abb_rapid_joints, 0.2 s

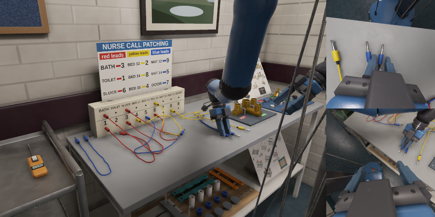R joints -24 -17 128 40 -94 -62, 285 34 992, -6 68 -73, 100 9 0, 94. L joints 7 12 70 13 -102 -146, 426 209 797, -31 -27 -91, -65 76 0, 27. Torso joints 767. Base. Camera -560 358 1269, 93 14 -35, 15 -99 0
T_ROB_R: MoveAbsJ [-24.2,-16.8,128.4,40.3,-93.7,-61.8], vmax, fine, tool0;
T_ROB_R: g_MoveTo 94.0;
T_ROB_L: MoveAbsJ [7.4,11.8,69.8,13.4,-102.1,-146.1], vmax, fine, tool0;
T_ROB_L: g_MoveTo 26.5;
Set_torso [766.5];
Set_base [0.0,0.0,0.0];

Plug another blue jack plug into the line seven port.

T_ROB_L: MoveAbsJ [7.3,11.9,69.6,13.5,-102.0,-146.0], vmax, fine, tool0;
T_ROB_L: g_MoveTo 0.0;
Set_base [-0.1,0.0,0.0];
